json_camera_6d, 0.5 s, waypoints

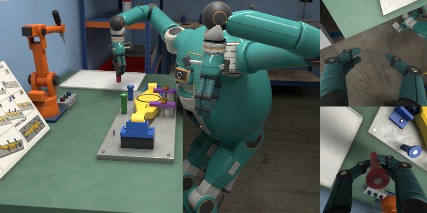R -206 -175 1616, -2 93 36, 51 32 -80, 13, tips 0 -14 145, 12 15 146, -12 17 147. L 132 0 876, -3 93 35, 47 -30 83, 59, tips 0 39 145, 12 -38 147, -12 -38 147. Base. Camera 1330, 3 -94 -34
{"right": {"position": [-0.206, -0.175, 1.616], "rotation": [0.859, -0.168, 0.483, 0.511, 0.316, -0.799], "gripper": 0.013, "thumb": [0.000, -0.014, 0.145], "index": [0.012, 0.015, 0.146], "middle": [-0.012, 0.017, 0.147]}, "left": {"position": [0.132, 0.000, 0.876], "rotation": [-0.885, -0.189, 0.426, 0.465, -0.301, 0.832], "gripper": 0.059, "thumb": [0.000, 0.039, 0.145], "index": [0.012, -0.038, 0.147], "middle": [-0.012, -0.038, 0.147]}, "base": [0.000, 0.000, 0.000]}

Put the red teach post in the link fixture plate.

{"right": {"position": [-0.192, -0.138, 1.437], "rotation": [0.916, -0.124, 0.381, 0.400, 0.332, -0.854], "gripper": 0.000, "thumb": [0.000, 0.011, 0.132], "index": [0.012, -0.003, 0.137], "middle": [-0.012, -0.005, 0.137]}, "left": {"position": [0.132, 0.000, 0.875], "rotation": [-0.885, -0.190, 0.426, 0.465, -0.301, 0.832], "gripper": 0.061, "thumb": [0.000, 0.040, 0.145], "index": [0.012, -0.039, 0.147], "middle": [-0.012, -0.038, 0.147]}, "base": [0.000, 0.000, 0.000]}
